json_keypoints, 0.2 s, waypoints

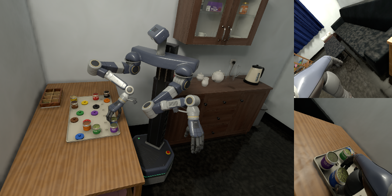R 416 -129 57, 17 -5 -98, 94 -28 18, 52, tips 15 13 124, 24 81 126, 6 79 126, -10 41 66, -21 39 59. L 421 416 145, 0 -1 -100, -77 -64 1, 96, tips 15 12 123, 21 -106 124, 4 -106 125, -13 -107 122, -28 -104 102. Base. Camera 1164 498 817, -77 -39 -50, -50 86 9
{"right": {"points": [395.8, -122.7, 174.9, 382.1, -119.2, 50.5, 449.8, -139.2, 63.1], "thumb": [14.9, 13.3, 124.4], "index": [23.8, 80.7, 125.7], "middle": [6.3, 79.2, 125.6], "ring": [-10.1, 40.7, 66.0], "little": [-21.3, 39.4, 59.3]}, "left": {"points": [421.5, 416.5, 265.3, 376.8, 378.5, 145.6, 465.7, 453.0, 145.0], "thumb": [15.0, 12.0, 123.1], "index": [21.1, -105.7, 124.2], "middle": [4.0, -106.2, 125.3], "ring": [-12.5, -106.9, 121.5], "little": [-28.1, -104.4, 102.2]}, "base": [0.0, 0.0, 0.000]}

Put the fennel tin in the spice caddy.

{"right": {"points": [395.6, -122.8, 174.2, 385.4, -120.4, 50.4, 445.7, -138.2, 61.6], "thumb": [14.9, 16.9, 124.4], "index": [23.8, 75.7, 125.7], "middle": [6.3, 74.2, 125.6], "ring": [-10.2, 40.7, 65.4], "little": [-21.0, 39.5, 59.3]}, "left": {"points": [421.3, 416.8, 265.1, 376.7, 378.8, 145.4, 465.6, 453.3, 144.8]}}
